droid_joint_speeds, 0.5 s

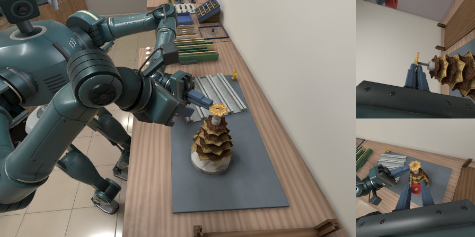R joints 87 29 -46 79 -92 87 -13, 581 -93 334, 36 62 -70, 87 -49 1, 23. L joints 101 28 -109 108 -4 -63 18, 608 22 255, 96 -28 0, 0 -1 -100, 3. Torso joints 335. Base. Camera 701 -381 635, -29 62 -73, 92 39 -4

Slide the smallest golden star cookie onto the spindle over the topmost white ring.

[-0.02, -0.03, 0.05, -0.01, -0.04, 0.04, 0.00, 0.82, -0.02, 0.00, -0.03, -0.01, -0.04, 0.00, 0.03, 0.94, -0.002, 0.000, 0.000, 0.000]
